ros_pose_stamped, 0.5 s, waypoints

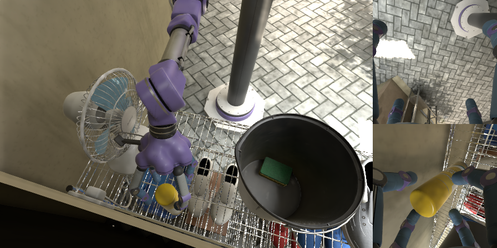R 929 -419 196, 50 -8 -86, -48 80 -35, 87, tips 0 -54 179, 52 0 178, 0 53 178, -54 0 179. L 329 363 441, 0 0 -100, 0 -100 0, 195, tips 0 110 179, 110 0 179, 0 -110 179, -110 0 179. Camera 1050 -326 759, -49 -6 -87, 2 100 -8
right_pose: {position: {x: 0.9285, y: -0.4190, z: 0.1958}, orientation: {x: -0.289, y: 0.921, z: -0.118, w: 0.234}}
right_gripper: {position: 0.0868}
right_thumb: {thumb_x: 0.0000, thumb_y: -0.0536, thumb_z: 0.1787}
right_index: {index_x: 0.0524, index_y: -0.0003, index_z: 0.1785}
right_middle: {middle_x: -0.0001, middle_y: 0.0528, middle_z: 0.1782}
right_ring: {ring_x: -0.0539, ring_y: 0.0001, ring_z: 0.1788}
left_pose: {position: {x: 0.3287, y: 0.3634, z: 0.4409}, orientation: {x: 1.000, y: 0.000, z: 0.000, w: 0.000}}
left_gripper: {position: 0.1954}
left_thumb: {thumb_x: 0.0000, thumb_y: 0.1098, thumb_z: 0.1788}
left_index: {index_x: 0.1099, index_y: 0.0000, index_z: 0.1788}
left_middle: {middle_x: 0.0000, middle_y: -0.1099, middle_z: 0.1788}
left_ring: {ring_x: -0.1099, ring_y: 0.0000, ring_z: 0.1788}

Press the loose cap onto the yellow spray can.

right_pose: {position: {x: 0.9202, y: -0.4170, z: 0.2608}, orientation: {x: -0.289, y: 0.921, z: -0.118, w: 0.234}}
right_gripper: {position: 0.0895}
right_thumb: {thumb_x: 0.0000, thumb_y: -0.0548, thumb_z: 0.1787}
right_index: {index_x: 0.0542, index_y: 0.0000, index_z: 0.1785}
right_middle: {middle_x: 0.0001, middle_y: 0.0545, middle_z: 0.1783}
right_ring: {ring_x: -0.0556, ring_y: 0.0000, ring_z: 0.1788}
left_pose: {position: {x: 0.3286, y: 0.3635, z: 0.4409}, orientation: {x: 1.000, y: 0.000, z: 0.000, w: 0.000}}
